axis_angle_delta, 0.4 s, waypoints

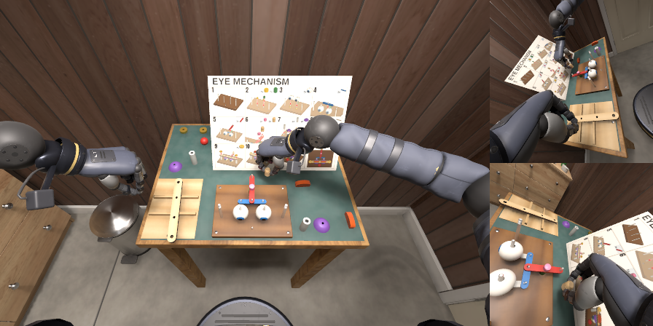R 511 -68 942, 0 0 -100, 50 87 0, 4, tips 15 33 124, 16 60 125, 6 45 63, -10 42 56, -22 42 51. L 388 251 1033, 0 0 -100, -50 87 0, 0, tips 15 -40 124, 18 -51 125, 7 -44 68, -10 -41 60, -22 -40 55. Base. Head 0 52. Camera 125 0 1472, 61 0 -79, 0 -100 0

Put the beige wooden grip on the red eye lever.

right position: 0.0 4.6 0.0; rotation: 0.82 -0.45 -0.35 0.1; gripper: 0.0; thumb: 0.1 1.1 -0.4; index: 0.1 -1.1 -0.3; middle: 0.0 0.0 0.0; ring: 0.0 0.0 0.0; little: 0.1 -0.1 0.1
left position: 0.0 0.0 -0.1; thumb: 0.1 -0.4 -0.1; index: 0.0 0.3 -0.1; middle: 0.0 0.0 0.0; ring: -0.1 0.0 0.0; little: 0.0 0.0 0.0
base: 0.0 0.0 0.0
head: -0.1 -0.1
